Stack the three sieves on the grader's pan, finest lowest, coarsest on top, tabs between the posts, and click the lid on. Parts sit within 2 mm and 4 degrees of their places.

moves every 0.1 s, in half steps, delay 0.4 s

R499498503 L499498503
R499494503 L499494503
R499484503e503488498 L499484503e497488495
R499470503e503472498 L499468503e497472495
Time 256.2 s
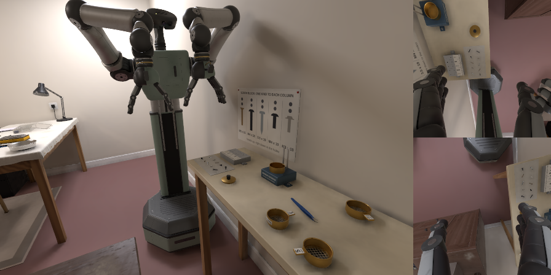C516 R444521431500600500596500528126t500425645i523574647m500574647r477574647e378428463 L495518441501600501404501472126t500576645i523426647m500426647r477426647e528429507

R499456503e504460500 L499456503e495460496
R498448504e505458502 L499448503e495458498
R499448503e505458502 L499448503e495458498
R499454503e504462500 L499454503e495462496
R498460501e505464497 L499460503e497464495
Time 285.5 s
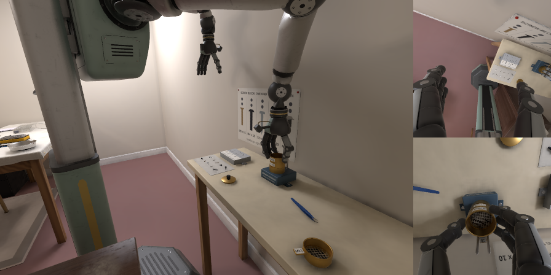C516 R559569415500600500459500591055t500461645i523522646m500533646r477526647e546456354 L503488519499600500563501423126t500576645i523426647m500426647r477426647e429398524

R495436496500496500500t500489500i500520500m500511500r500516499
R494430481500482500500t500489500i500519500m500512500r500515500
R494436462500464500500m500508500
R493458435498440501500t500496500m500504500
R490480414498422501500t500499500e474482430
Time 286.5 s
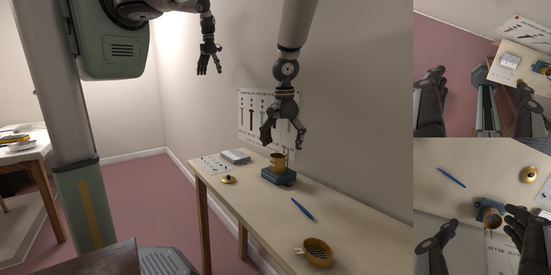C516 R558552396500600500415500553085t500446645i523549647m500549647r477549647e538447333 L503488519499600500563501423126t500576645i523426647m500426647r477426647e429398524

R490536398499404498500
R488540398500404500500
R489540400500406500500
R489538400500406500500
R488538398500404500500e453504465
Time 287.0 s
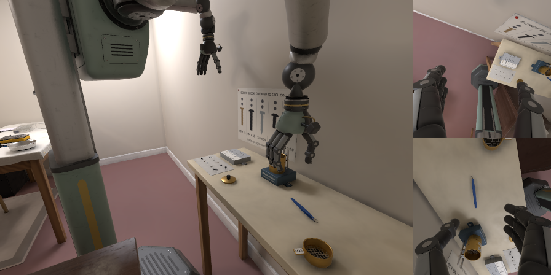C516 R555559368500600500406500466083t500448645i523549647m500549647r477549647e523449312 L503488519499600500563501423126t500576645i523426647m500426647r477426647e429398524

R488538401500406500500
R489540407499412498500
R491534427499432498500
R494528448500452500500
R497516474500474500500
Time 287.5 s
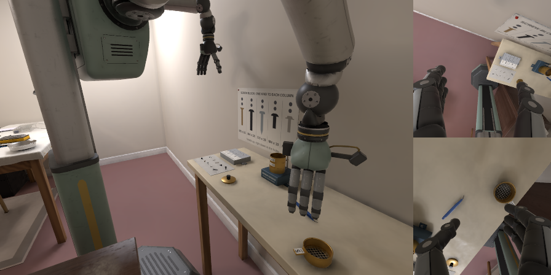C516 R553570341499600500466500406083t500449645i523549647m500549647r477549647e511450302 L502488519499600500563501423126t500576645i523426647m500426647r477426647e429398524

R498508492
R497502499499498498500
hold
hold
hold
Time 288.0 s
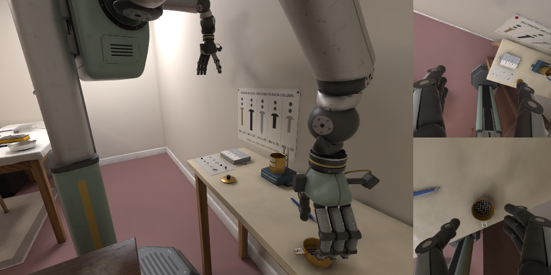C516 R552577329500600500504500400083t500449645i523549647m500549647r477549647e509449301 L503488519499600500563501423126t500576645i523426647m500426647r477426647e429398524

R500504500t500502500i500498500m500498500r500499500
R503512498t500505500i500495500m500495500r500496500e524498514
R503522498500498500500
R502528499t500504500i500495500m500495500r500496500
R500528500i500495500m500495500r500496500
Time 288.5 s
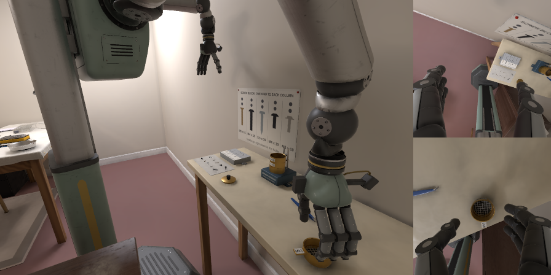C516 R552578329500600500504500400082t500449645i523549647m500549647r477549647e510449301 L502488519499600500563501423126t500576645i523426647m500426647r477426647e429398524

R497524499t500502500i500495500m500495500r500496500
R496520500t500503500i500495500m500495500r500496500
R497512499t500503500i500495500m500495500r500495500
R497504499t500504500i500495500m500495500r500495500
Rt500505500i500495500m500495500r500495500
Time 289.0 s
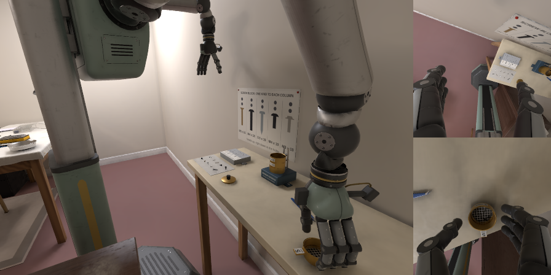C516 R552585329500600500505500400070t500454645i523541647m500542647r477543647e516450305 L503488519499600500563501423126t500576645i523426647m500426647r477426647e429398524

Rt500505500i500495500m500495500r500495500
Rt500505500i500495500m500495500r500495500
Rt500505500i500495500m500495500r500495500
Rt500505500i500495500m500495500r500494500
Rt500499500i500495500m500500499r500494500
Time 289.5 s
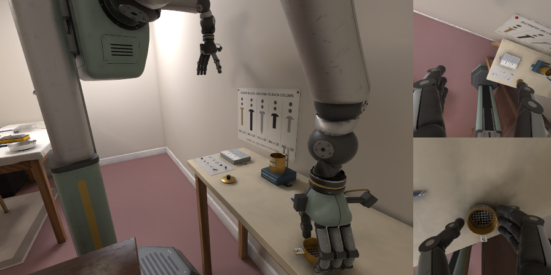C516 R552587328500600500505500400059t500459645i523534647m500535647r477537647e517451306 L503488519499600500563501423126t500576645i523426647m500426647r477426647e429398524

Rt500499500i500495500r500494500
Ri500495500r500494500
Ri500495500r500494500
Ri500495500m500500501r500494500
Ri500495500r500494500
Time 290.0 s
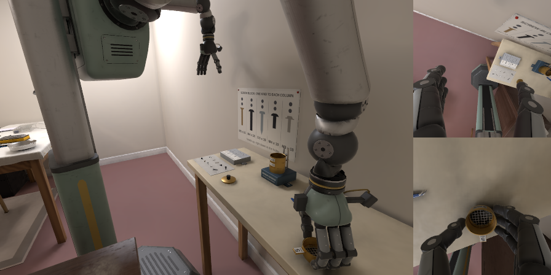C516 R552587329500600500505500400055t500461645i523527647m500534646r477529647e517451306 L503488519499600500563501423126t500576645i523426647m500426647r477426647e429398524

Rt500503499i500499499r500498499
Rt500509499i500498499m500497500r500497499
Rt500514498i500496499m500494499r500495498
R498492501t500515498i500494499m500493499r500493498
R497482502t500514498i500491498m500493499r500491498
R497458506500506500500
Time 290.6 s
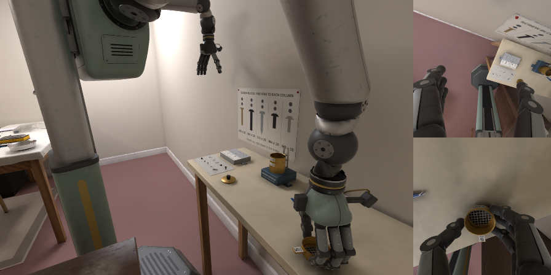C516 R552587328500600500505500400055t500460645i523523647m500533647r477523647e517451306 L503488519499600500563501423126t500576645i523426647m500426647r477426647e429398524

R499432514500514500500
R501412538500534500500
R501404562500556500500
R502410581500574500500
R505424594500584500500
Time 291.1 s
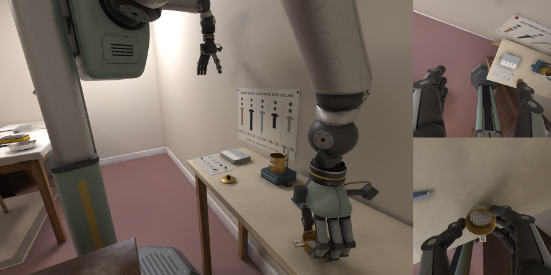C516 R553579330500600500500500400052t500462645i523523647m500532647r477523647e512449303 L503488519499600500563501423126t500576645i523426647m500426647r477426647e429398524

R506448600500588500500
R507474597500588500500
R505488598500590500500
R505494598500590500500
R505498598500590500500
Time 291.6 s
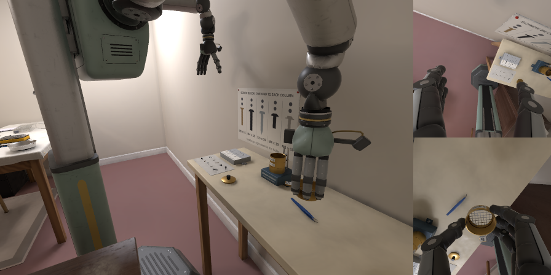C516 R554558351501600500437500422052t500462645i523523647m500532647r477523647e513448303 L502488519499600500563501423126t500576645i523426647m500426647r477426647e429398524

R506498600502590499500
R504496597502590499500
R504496597502590499500
R504498597500590500500
R504498597500590500500e546510585
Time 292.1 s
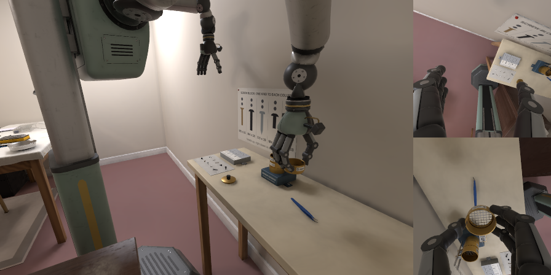C516 R557557378500600500400500494052t500462645i523523647m500532647r477523647e529451318 L503488519499600500563501423126t500576645i523426647m500426647r477426647e429398524

R503496595502588499500
R504496588502582499500
R501500571500564500500
R501504546500544500500
R498510524502524499500
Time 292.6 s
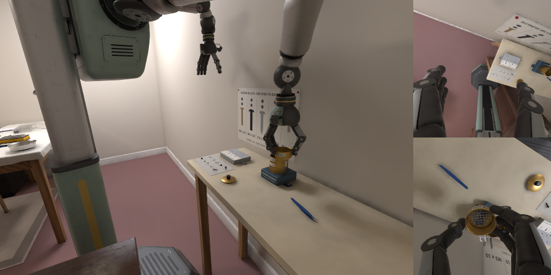C516 R559556404500600500428500570052t500462645i523522647m500532647r477523647e541454339 L503488519499600500563501423126t500576645i523426647m500426647r477426647e429398524

R498514508502508499500
R498508501500502500500
hold
hold
R497502499500502500500
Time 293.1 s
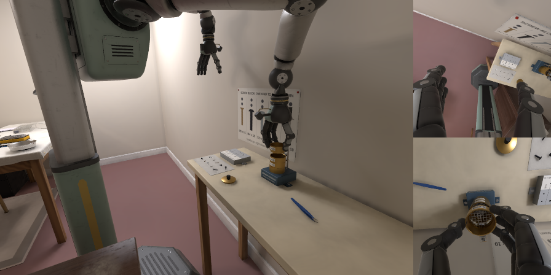C516 R559559415500600500458500591052t500462645i523522647m500532647r477523647e544458349 L503488519499600500563501423126t500576645i523426647m500426647r477426647e429398524

R497508499500504500500
R497508499
R497508499
R497508499
R498506501
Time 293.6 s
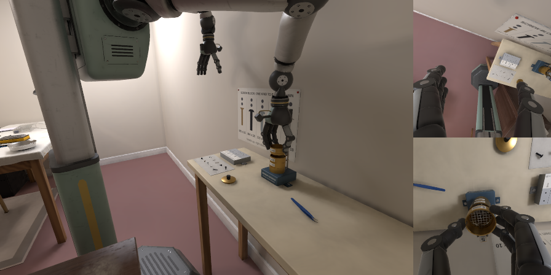C516 R560560415500600500460500591052t500462645i523522647m500532647r477523647e544458350 L503488519499600500563501423126t500576645i523426647m500426647r477426647e429398524

R498506501
R497506499
R497504499
hold
R496500500
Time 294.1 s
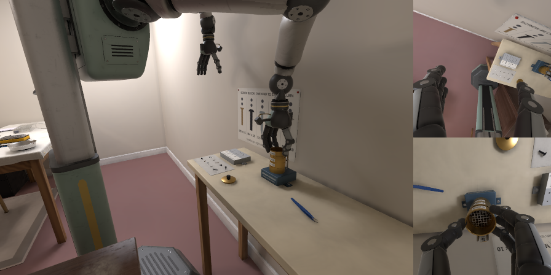C516 R560563415500600500460500591052t500462645i523522647m500532647r477523647e544460351 L503488519499600500563501423126t500576645i523426647m500426647r477426647e429398524

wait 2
R497498499t500511499i500495499m500495499r500493498
Rt500504500i500498500m500498500r500498500
Rt500499500i500501500m500501500r500501500
hold
Ri500501500m500501500r500501500
Rt500499500i500501500m500501500r500501500
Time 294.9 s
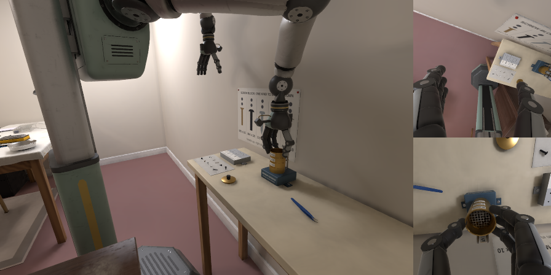C516 R560564415500600500460500592054t500461645i523523647m500532647r477524647e544460350 L503488519499600500563501423126t500576645i523426647m500426647r477426647e429398524

Rt500497500i500503500m500503500r500503500
Rt500493500i500510500m500506500r500509500
Rt500490500i500515500m500509500r500514499
Rt500490500i500518500m500510500r500517499
Rt500491500i500518500m500510500r500517500
Rt500487501i500529500m500515501r500529500
Rt500483501i500542494m500522501r500545492
Rt500481500i500547485m500524499r500543488
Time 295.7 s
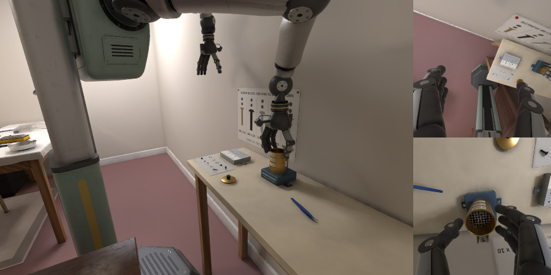C516 R560564415500600500460500591072t500452645i523537647m500541647r477538647e544460351 L503488519499600500563501423126t500576645i523426647m500426647r477426647e429398524

Rt500483498i500532486m500518498r500531487
Rt500489498i500521487r500516490
Rr500511492
Rt500498500i500506495r500507494
Rt500501500m500499500r500505496
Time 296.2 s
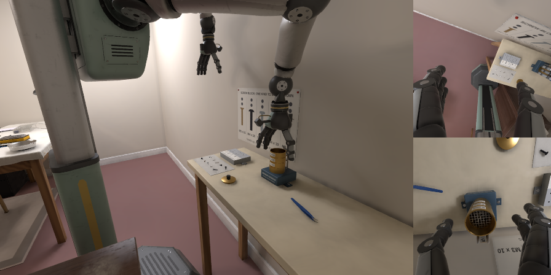C516 R560564415500600500460500591123t500430646i523592637m500570647r477591638e544460351 L503488519499600500563501423126t500576645i523426647m500426647r477426647e429398524

R498490501t500506500m500495500
R498482501t500509500m500492500
R496468500t500510500m500490500
R493456499t500510500m500490500
R484460500t500509500m500490500
